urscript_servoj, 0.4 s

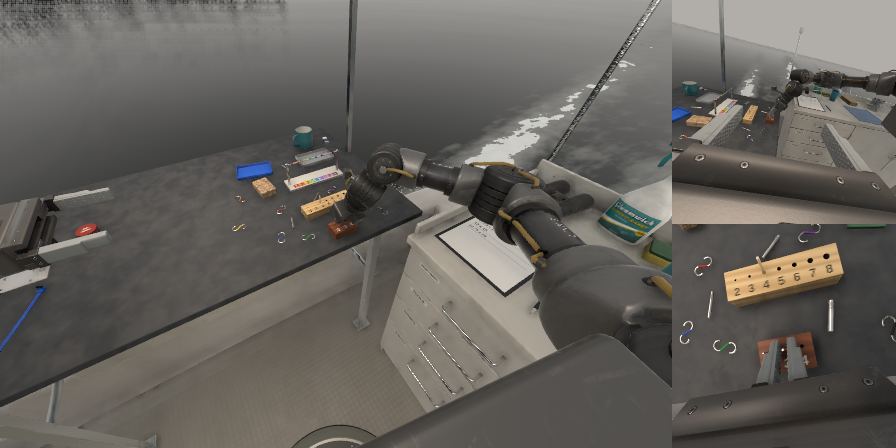R joints 72 36 -76 88 -66 -31 117, 664 -237 -2, 49 11 -87, 21 -98 0, 10. L joints 45 52 -20 103 -54 35 -116, 540 229 266, 19 -98 -7, -98 -19 -1, 110. Torso joints 750. Base. Camera 127 -27 549, 67 -24 -71, -33 -94 0
servoj([1.2539, 0.6236, -1.3182, 1.5329, -1.1476, -0.5446, 2.0481]) # right
rq_move(231) # right
servoj([0.7828, 0.9154, -0.3562, 1.8008, -0.9468, 0.6096, -2.0283]) # left
rq_move(0) # left
set_torso([0.750])
set_base([0.000, 0.000, 0.0000])

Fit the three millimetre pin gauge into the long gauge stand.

servoj([1.2530, 0.6248, -1.3177, 1.5366, -1.1490, -0.5459, 2.0506]) # right
rq_move(252) # right
